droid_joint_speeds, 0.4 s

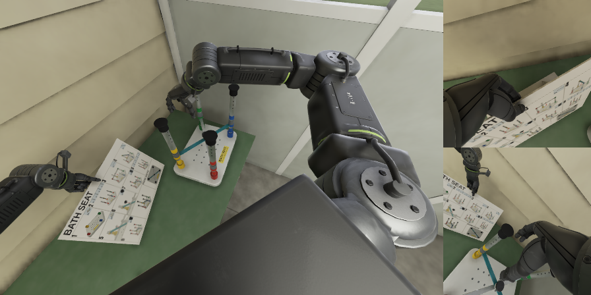R joints 89 50 -85 115 71 -60 31, 520 -107 485, 4 1 -100, 79 61 4, 69, tips 12 -1 105, 20 80 106, 5 80 106, -8 34 55, -18 32 50. L joints 60 51 -78 76 70 -60 93, 574 301 250, -4 -58 -81, -47 -71 53, 0, tips 13 -32 103, 16 -42 104, 4 -42 103, -8 -34 52, -17 -33 47. Torso joints 834. Base. Camera 117 -35 833, 49 -28 -82, -49 -87 0

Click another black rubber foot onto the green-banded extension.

[0.00, 0.00, 0.00, 0.00, 0.00, 0.00, 0.00, 0.14, 0.000, 0.000, 0.000, 0.000, 0.000, 0.000, 0.000, 0.000, 0.000, 0.000, 0.000, 0.000, 0.000, 0.000, 0.000, -0.04, 0.16, 0.04, -0.01, 0.25, 0.07, -0.73, 1.00, 0.000, 0.000, 0.002, 0.000, 0.000, 0.000, 0.000, 0.000, 0.000, 0.000, 0.000, -0.005, -0.002, 0.000, -0.004, 0.000, 0.000, 0.000, 0.000]
